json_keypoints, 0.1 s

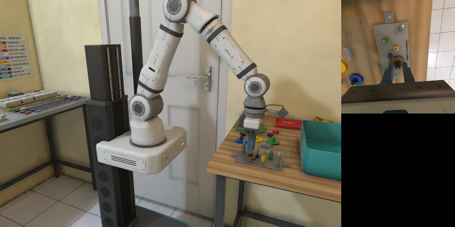R 493 -15 867, -1 1 -100, 1 -100 -1, 22. Base. Camera 594 -821 1236, -44 85 -29, 89 45 -2
{"arm": {"points": [494.8, -16.0, 987.2, 493.3, 5.8, 867.3, 493.6, -36.6, 867.1]}, "base": [0.0, 0.0, 0.000]}

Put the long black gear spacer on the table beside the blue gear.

{"arm": {"points": [494.7, -15.9, 981.0, 493.4, 5.8, 861.1, 493.7, -36.6, 860.9]}, "base": [0.0, 0.0, -0.001]}
